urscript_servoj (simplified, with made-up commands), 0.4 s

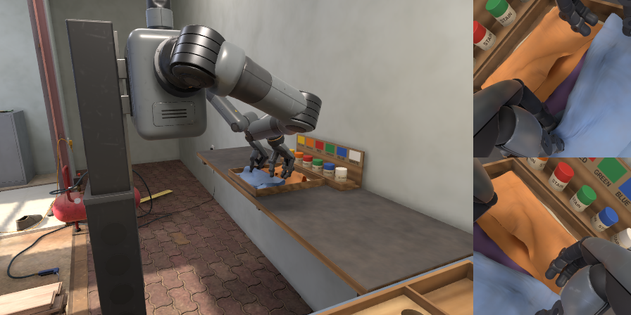R joints 67 11 -87 83 43 -74 88, 499 159 857, -24 -3 -97, 97 11 -24, 43, tips 16 17 124, 26 77 125, 6 77 124, -13 40 67. L joints 71 83 -111 115 62 -35 47, 465 317 836, -38 9 -92, -89 23 39, 0, tips 17 -38 124, 24 -51 125, 6 -49 125, -14 -43 56. Torso joints 712. Base. Camera -77 -822 1218, 36 90 -25, 93 -38 -1
right: servoj([1.1674, 0.1913, -1.5178, 1.4507, 0.7505, -1.2831, 1.5404])
right: rq_move(141)
right: set_thumb([0.016, 0.017, 0.124])
right: set_index([0.026, 0.077, 0.125])
right: set_middle([0.006, 0.077, 0.124])
right: set_ring([-0.013, 0.040, 0.067])
left: servoj([1.2325, 1.4448, -1.9346, 2.0089, 1.0820, -0.6107, 0.8236])
left: rq_move(255)
left: set_thumb([0.017, -0.038, 0.124])
left: set_index([0.024, -0.051, 0.125])
left: set_middle([0.006, -0.049, 0.125])
left: set_ring([-0.014, -0.043, 0.056])
set_torso([0.712])
set_base([0.000, 0.000, 0.0000])

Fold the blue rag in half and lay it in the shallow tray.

right: servoj([1.2058, 0.2425, -1.4785, 1.5386, 0.7963, -1.3294, 1.5161])
right: rq_move(106)
right: set_thumb([0.016, 0.010, 0.123])
right: set_index([0.026, 0.083, 0.124])
right: set_middle([0.006, 0.083, 0.124])
left: servoj([1.2354, 1.4477, -1.9344, 2.0120, 1.0854, -0.6129, 0.8207])
left: set_thumb([0.019, -0.061, 0.115])
left: set_index([0.023, -0.038, 0.119])
left: set_middle([0.006, -0.039, 0.119])
left: set_ring([-0.013, -0.042, 0.057])
set_torso([0.711])
